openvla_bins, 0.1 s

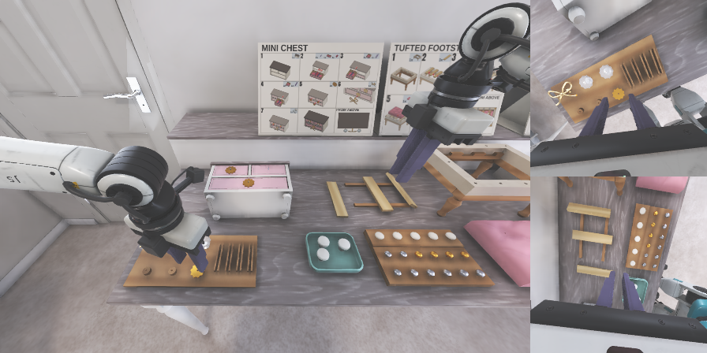R 321 -8 420, 0 74 67, -1 67 -74, 17. L -167 191 401, -1 74 67, 95 21 -23, 48. Base. Head 0 42. Camera 488, 0 -74 -67

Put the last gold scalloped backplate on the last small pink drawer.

128 128 128 128 128 128 35 127 134 133 128 129 127 95 128 128 128 128 128
